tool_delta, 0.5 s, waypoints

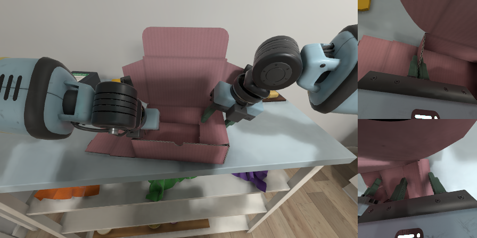R 104 277 324, -30 90 31, 94 33 -5, 56. L -101 307 342, 3 77 64, 100 0 -5, 3. Base. Head 0 40. Camera 334, 0 64 77, 100 0 0

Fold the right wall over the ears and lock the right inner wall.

R513526525465527485486 L497500504500500500501 B500500500
